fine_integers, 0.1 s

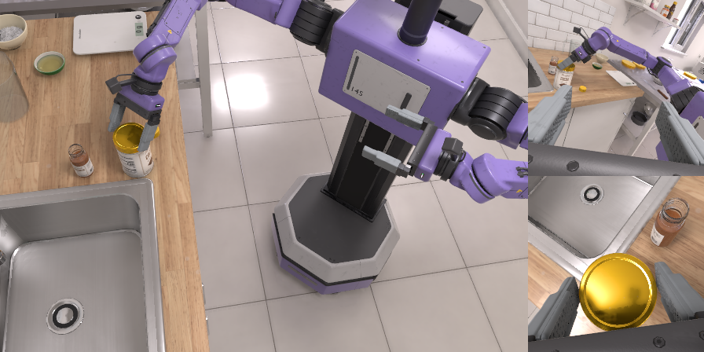R 563 -434 131, 59 -1 -81, -1 -100 0, 84. L 347 71 324, 5 -100 -7, -98 -6 19, 94. Camera 983 172 1079, -46 -26 -85, -57 82 6
56346,-43389,13130,29798,-116,9761,8351,34712,7129,32407,13816,-10827,10800,9400

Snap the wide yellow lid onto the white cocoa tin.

56366,-43409,11730,29881,-132,9572,7351,34872,7039,32362,13830,-10818,10784,9400
